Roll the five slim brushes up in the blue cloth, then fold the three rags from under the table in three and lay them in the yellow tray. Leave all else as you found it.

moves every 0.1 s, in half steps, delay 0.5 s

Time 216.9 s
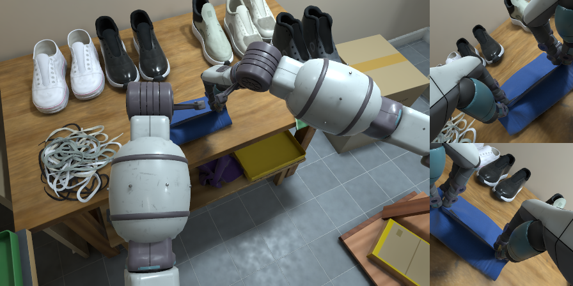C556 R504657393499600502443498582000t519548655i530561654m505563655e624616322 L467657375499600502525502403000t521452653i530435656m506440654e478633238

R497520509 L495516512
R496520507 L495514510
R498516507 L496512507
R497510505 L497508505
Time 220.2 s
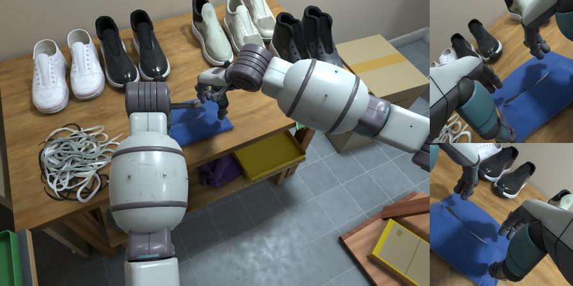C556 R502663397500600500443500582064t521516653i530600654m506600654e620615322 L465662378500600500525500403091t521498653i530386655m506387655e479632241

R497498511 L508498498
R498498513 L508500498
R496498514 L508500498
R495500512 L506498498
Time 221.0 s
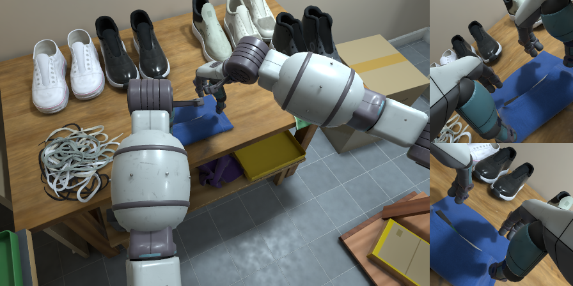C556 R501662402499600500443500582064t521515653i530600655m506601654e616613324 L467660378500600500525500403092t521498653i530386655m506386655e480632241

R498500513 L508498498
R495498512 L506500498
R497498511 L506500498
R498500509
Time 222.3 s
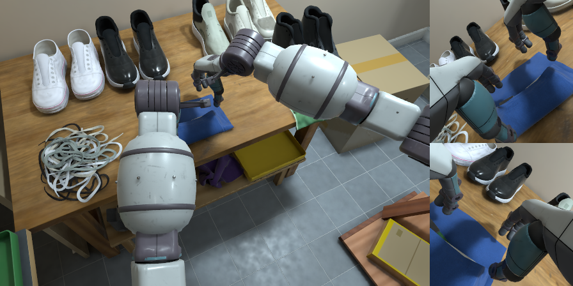C556 R499661408499600500443500582064t521515653i530600655m506601654e612610326 L471660377500600500525500403092t521498653i530386655m506386655e481633240

R505500461493504506500e526514490 L502502499505494482500e483498486
R502500464491506513500i500501500 L502504501507494481500
R502502466489506518500 L500508500506494484500
R500506465485508519500 L501516498504496486500
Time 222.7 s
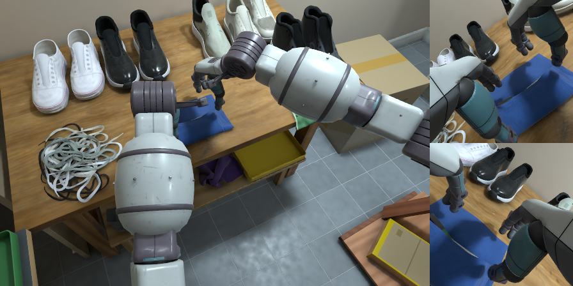C556 R500661404499600500443499582079t521509653i530607655m506608654e616613324 L471660377507600502528500404100t521502653i530382655m506382655e481633239

R499504469485508521500 L502518499503496491500
R496516474488506516500 L500524500
R499528482493504511500 L502530499
R497534490 L501530502
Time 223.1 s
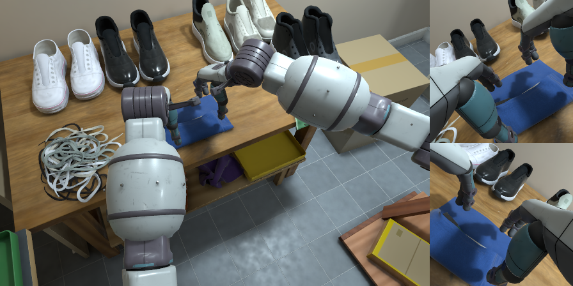C556 R501660397494600497445499584085t521505653i530611655m506611654e620615322 L471661377518598506531500405100t521502653i530382655m506381655e479633238

R501540496 L501528502
R500532500 L500524500
R500522500 L499516498
R500512500 L499508498
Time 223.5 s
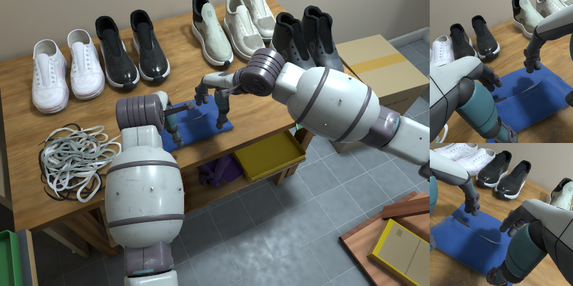C556 R500663389479597488450500587086t521505653i530611655m506611654e625622316 L472665377525597508534499406100t521502653i530382655m506381655e481635236

hold
hold
hold
R501500498t500505500i500497500m500496500 L502500499t500498500i500503500m500503500
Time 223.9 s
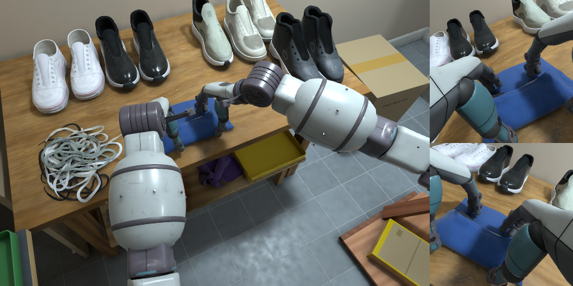C556 R500670388478597488450500587086t521505653i530611655m506611654e625624314 L472670377525597508534500406100t521502653i530382655m506381655e482636236

R501500496501500502500t500508500i500493500m500493500 L503500497t500494500i500506500m500507500
R503500495t500511500i500490500m500490500 L503500495502500501500t500491500i500509500m500510500
R503500497t500512500i500489500m500489500 L502500493t500489500i500510500m500511500
R503498497t500511500i500489500m500489500 L502500493t500490500i500510500m500511500
R503500495t500510500i500489500m500489500 L501500496t500490500i500511500m500511500
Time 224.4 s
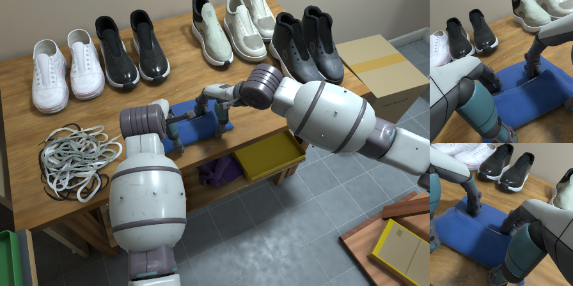C556 R500671388478597488451500587086t521505653i530611655m506611654e625624313 L472671377524597508534500406100t521502653i530382655m506381655e482636235

R503502495502500501500t500499500i500499500m500500501 L501502496t500491500i500511500m500511500
Rt500503500i500497500m500499500 L503500495502500501500t500491500i500510500m500505500
R503500497t500506499i500496499m500498499 L503500495t500492500i500505500m500501500
R503498495 L503500495t500501500i500502500m500502500
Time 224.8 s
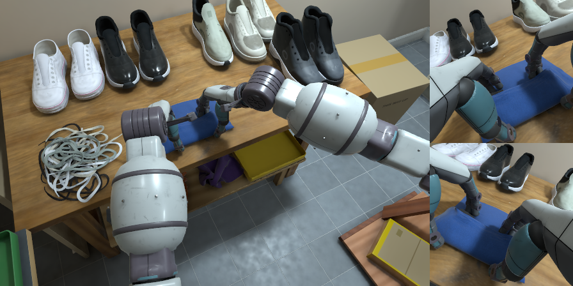C556 R500671387477597488450499587061t522518653i530599655m506599654e626625313 L473671376524597510534501406078t521492654i530393655m506393655e482637233

R503500495i500496499 L503502495t500497499i500505499m500504499
R503502497502500501500t500505500i500496500m500498500 L503502495502500499500t501494499i500507499m500506499
R503502497m500498500 L503502495
R503502495i500496500 L502502493
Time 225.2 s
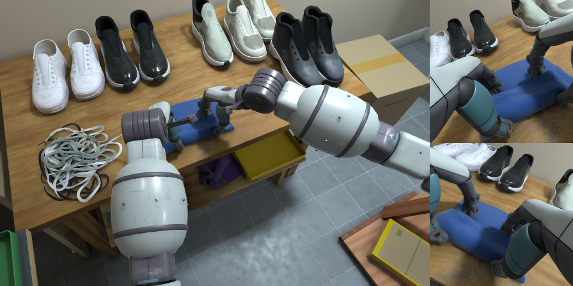C556 R501671387476597489451498587051t522522653i530593655m506594655e627626312 L473672375523597511534502406059t521483654i530404655m506403655e482638232

R503502497t500506499i500495499m500497500 Lm500504499
R503502497t500507499 L501502496502502501500t500492499
R503500497502500501500i500495499 L501502496i500505499m500504499
R503502495 L502502493
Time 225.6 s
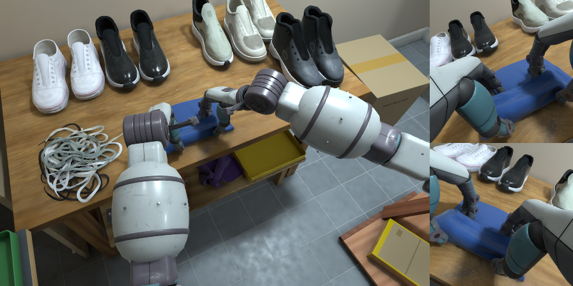C556 R501671386476597490451497587046t522525653i530591654m506592654e628626311 L473671374523597511534503406059t522484653i530406655m506404655e482638231

R503502495m500498500 L502502493
Ri499495500 L501502496t499492500i500505500
Rt500505500m500497500 L499502498
R500502500t500505499
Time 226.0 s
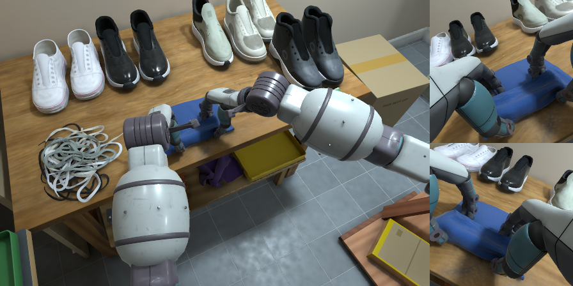C556 R502671385476597490451496587045t522525653i530590654m506591654e629627311 L474672373523597512533504406057t522484653i530406655m506405654e482639229

Ri500495499
Rt500504499i500496499
Rt499502500
Ri500497500
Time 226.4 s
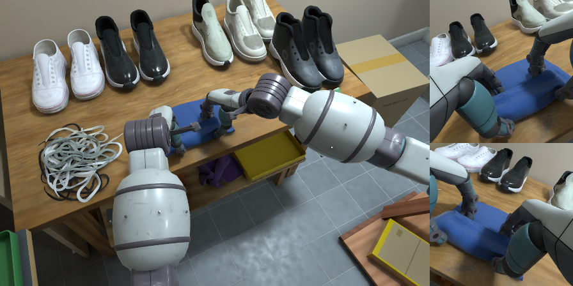C556 R502671384475596491451495587042t522527653i530589654m506590654e630627310 L474672372523597513533504406058t523484653i530406654m506405654e483640228

Rt499501500i500498500m500499500
Rt499500500
hold
Li500506499
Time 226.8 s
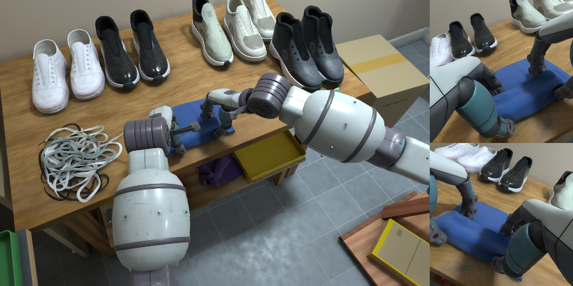C556 R502671384475596491451495587040t522528653i530588655m506588655e630627310 L474672372523597512533504406058t523484653i530406655m506405654e483640228

L500502500502500501500m500504500
Lt499492499
L500502500500500500500
Lt499492499m500504499
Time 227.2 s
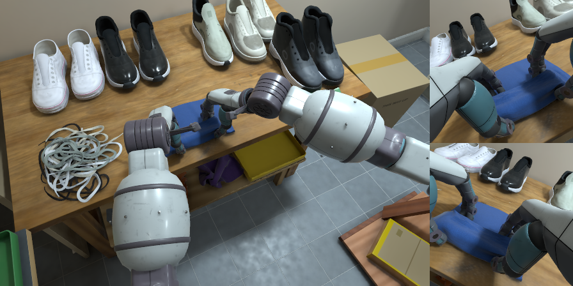C556 R502671384475596491451495587041t522528653i530589655m506588655e630627310 L474672372523597512533504406058t523484653i530406655m506405654e483640228

hold
hold
hold
hold
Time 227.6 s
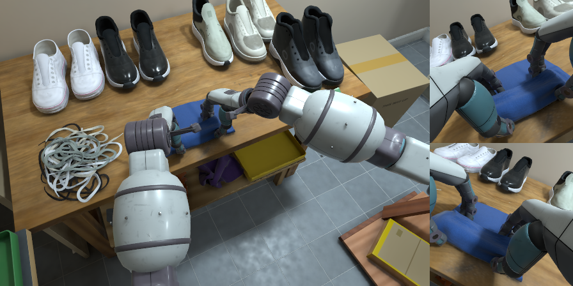C556 R502671384475596491451495587041t522527653i530588655m506588655e630627310 L474672372523597513533505406056t523483653i530407655m506406655e483640227

hold
hold
Ri500499500
hold
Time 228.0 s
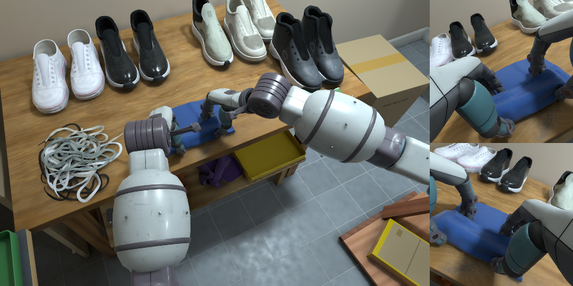C556 R502671384475596491451495587041t522526653i530588655m506588655e630627310 L474672372523597513533505406056t523484653i530407655m506407654e483640227

hold
hold
hold
hold
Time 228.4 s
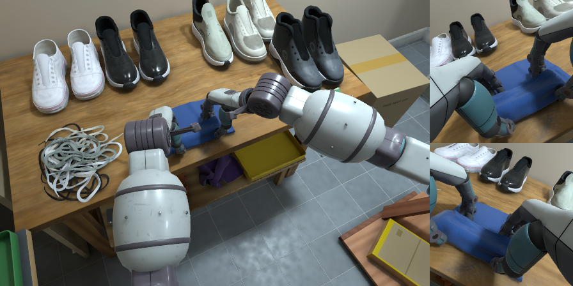C556 R502671384475596491451495587041t522526653i530588655m506588655e630627310 L474672372523597513533505406056t523484653i530407655m506407654e483640227

hold
hold
hold
hold
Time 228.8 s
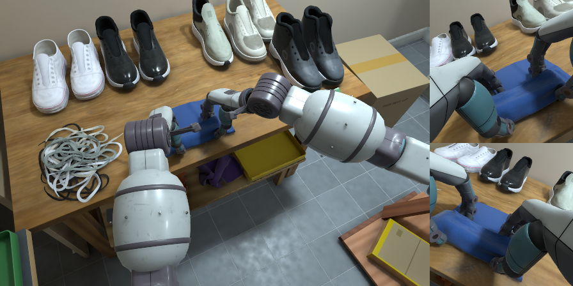C556 R502671384475596491451495587042t522527653i530589655m506588655e630627310 L474672372523597513533505406056t523483653i530407655m506407654e483640227

hold
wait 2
Rt499500501i500500499m500501500 Lt499493500i500504500m500502500
Rt499495500i500505500m500506500 Lt499497500i500498500m500497500
Rt499490500i500511500m500511500 Lt499502500i500492500m500492500
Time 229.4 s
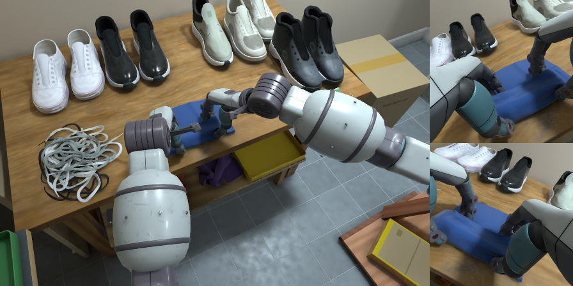C556 R502671384475596491451495587042t522527653i530588655m506588655e630627310 L474672372523597513533505406056t522483653i530407655m506407654e483640227

Rt499489500i500512500m500511500 Lt499504500i500491500m500491500
Rt500491500 L500500500t499505500i500492500m500493500
Rt500496500i500503500 Li500496500
Lt500501500i500499500
hold
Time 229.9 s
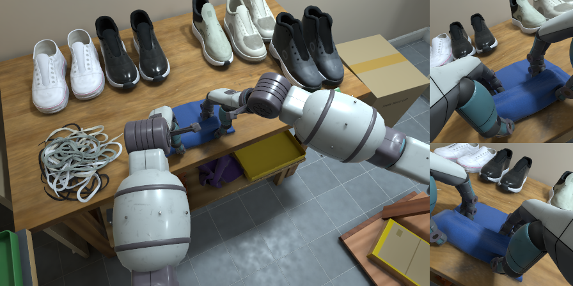C556 R502671384475596491451495587047t522524653i530591655m506592655e630627310 L474672372523597513533505406058t522483653i530405655m506405654e483640227

hold
hold
R500500500 L500500500
hold
hold
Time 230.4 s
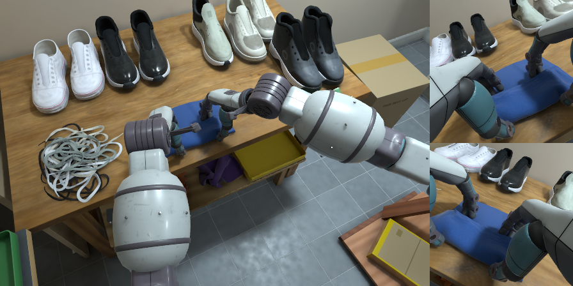C556 R502671384475596491451495587067t521514653i530601655m506601655e630627310 L474672372523597513533505406071t521488653i530396655m506397654e483640227

L499500498
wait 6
R500502500
hold
hold
hold
R500488500 L500488500
R501474502e505490511 L500474500
R501458504e506486515 L498456501
R500454506502500499500e503484516 L497452503
R496462522503498495500 L488456514497502505500
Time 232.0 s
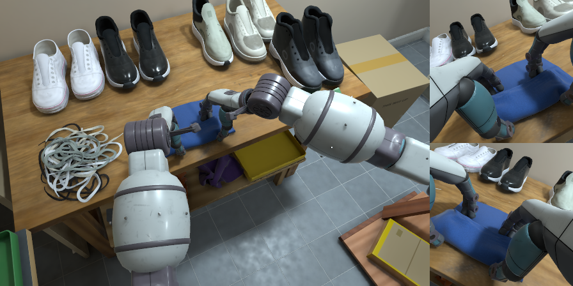C556 R502671384475596491451495587067t521514653i530601655m506601655e630627310 L474672371523597513533505406070t521488653i530397655m506397654e483640227

R494474537505496488500 L478466525495504510500
R491488547506494484500 L471482536491504513500
R488498550507494481500 L469496543490506516500
R486500552507494481500 L468500545489506518500
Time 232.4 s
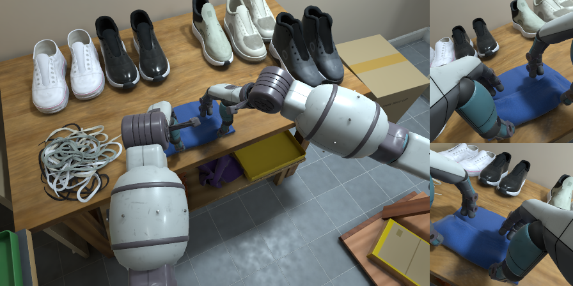C556 R502665384475596492451495587067t521514653i530601655m506601655e631626312 L474665372523597513533505406070t521488653i530397655m506397654e482639228

R489498553507494483500 L468500545491506519500
R490502551507494483500 L469504543493506517500
R490508545508496485500 L472512538492506515500
R492514529505498490500 L481516527495502510500
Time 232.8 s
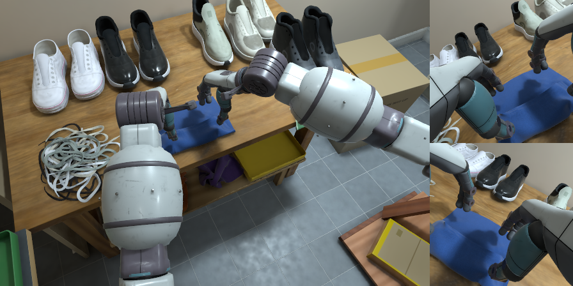C556 R501660394486599495447497585067t521514653i530601655m506601655e624619319 L468659378514599507530503405070t522488653i530397655m506397654e477632238

R495518512 L493520512499500504500
R501514504 L501514502
L500502500
hold
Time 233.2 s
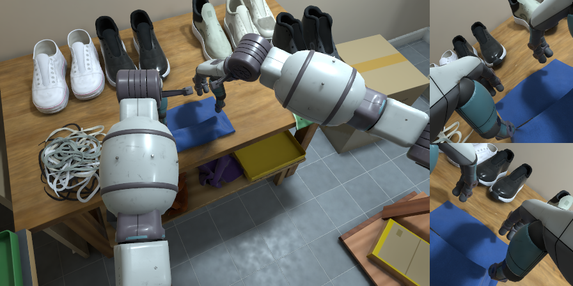C556 R500661405498600499444500583067t521514653i530601655m506601655e614612324 L461660387502600500525499403070t521488653i530397655m506397654e475624249

hold
hold
hold
R500502500t500504500i500497500m500497500 L500504500t500496500i500503500m500503500
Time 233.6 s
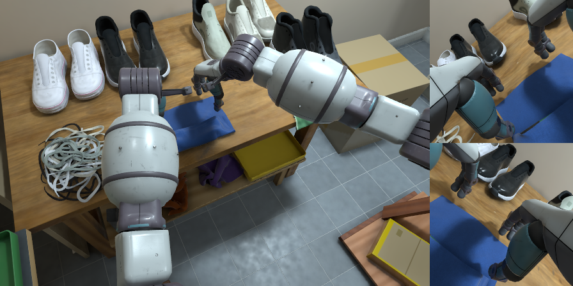C556 R499664406500600500443500582067t521514653i530601655m506601655e612612324 L460663389500600500525500403070t522487653i530397655m506397654e476623251

R500508500500502500500t500505500i500498500m500498500 L500510500500498500500t500494500i500505500m500505500
R500514500500504500500t500502500i500499500 L502516499500496500500m500505500
R498516501500506500500t500501500i500499500m500499500 L502520499500496500500t499500500i500500499m499500500
R498518501t500504500i500496500m500498500 L500522500500496500500t500497500i500503500m500501500
